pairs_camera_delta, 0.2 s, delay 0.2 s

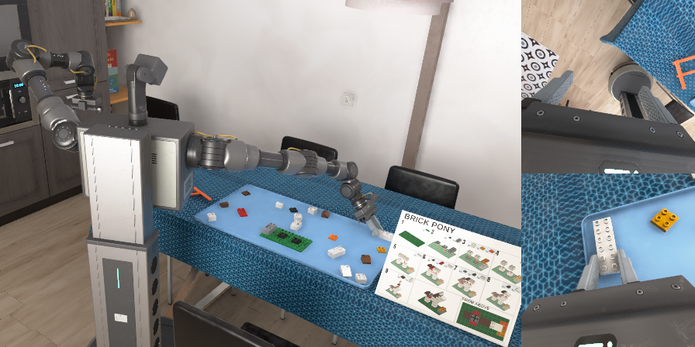R 488 238 1985, 54 84 -4, -55 31 -78, 30. L -755 -216 2093, -7 91 41, 99 12 -10, 110. Base. Camera 1025, 7 -91 -41

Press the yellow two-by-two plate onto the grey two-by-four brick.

R: position x=-35 y=-23 z=-2 grip=-11 | L: position x=+0 y=+0 z=+0 | base forward=+0 left=+0 turn_left=+0.0
